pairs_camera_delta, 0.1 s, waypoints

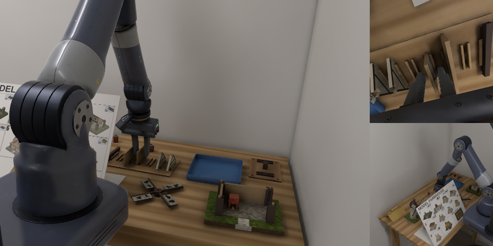R -143 95 1087, -1 88 48, -96 -13 23, 26. Base. Camera 1305, 6 -95 -32

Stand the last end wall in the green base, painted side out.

position x=+0 y=+0 z=+0 rotation rx=+0.1 ry=+0.1 rz=+0.0 grip=-26 | base forward=+1 left=+1 turn_left=+0.0
